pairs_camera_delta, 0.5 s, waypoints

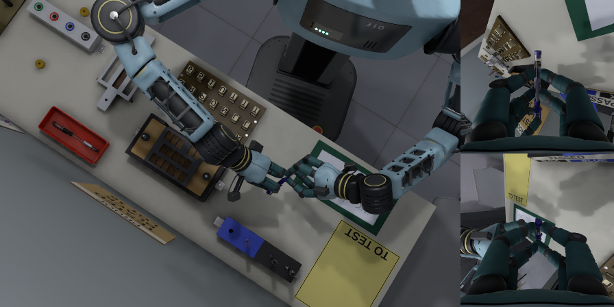R 106 67 1021, 61 39 69, -70 -16 70, 3, tips 19 -8 130, 19 12 131, -19 6 130, -19 -4 130. L 159 49 1065, -69 -17 70, 23 87 43, 3, tips 19 10 130, 19 -9 130, -19 -9 131, -19 10 130. Base. Camera 1186, -1 -11 -99

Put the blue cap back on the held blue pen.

R: position x=-6 y=+3 z=-4 rotation rx=+0.5 ry=+0.1 rz=-0.4 grip=-3 thumb thumb_x=-1 thumb_y=+27 thumb_z=-18 index index_x=+0 index_y=-42 index_z=-31 middle middle_x=+0 middle_y=-36 middle_z=-30 ring ring_x=+0 ring_y=+36 ring_z=-31 | L: position x=-2 y=+2 z=-2 rotation rx=+0.0 ry=-0.2 rz=-0.2 grip=-3 thumb thumb_x=+0 thumb_y=-27 thumb_z=-17 index index_x=+0 index_y=+38 index_z=-30 middle middle_x=+0 middle_y=+39 middle_z=-31 ring ring_x=+0 ring_y=-38 ring_z=-30 | base forward=+0 left=+0 turn_left=+0.0
